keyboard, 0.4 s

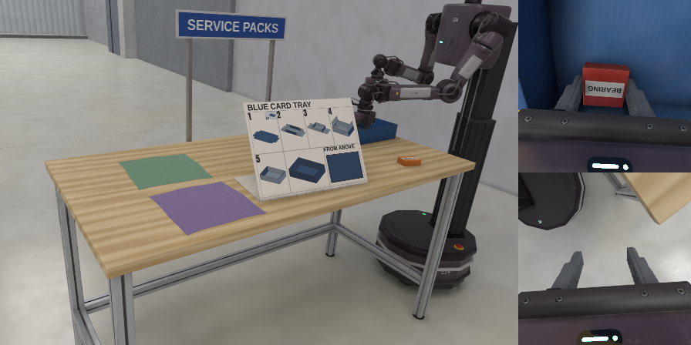R 639 417 2182, 0 100 0, -100 0 5, 60. L 493 513 1783, 0 100 0, 82 0 57, 55. Base. Camera 533, 2 37 93, 100 -7 0

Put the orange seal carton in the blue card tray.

L> z17
